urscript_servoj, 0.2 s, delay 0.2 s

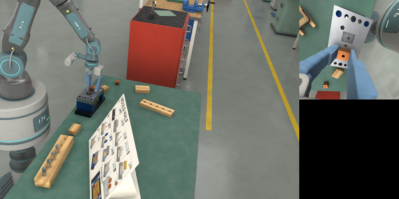R joints -27 16 132 4 36 -64, 356 176 106, -8 1 -100, -100 4 8, 29. Torso joints 195. Base. Camera 906 -1093 924, -14 83 -53, 97 23 11
servoj([-0.4682, 0.2803, 2.2951, 0.0679, 0.6339, -1.1177])
rq_move(172)
set_torso([0.195])
set_base([0.000, 0.000, 0.0000])

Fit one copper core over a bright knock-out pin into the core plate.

servoj([-0.4690, 0.2822, 2.2936, 0.0680, 0.6352, -1.1170])
rq_move(129)
set_base([0.000, 0.000, 0.0002])
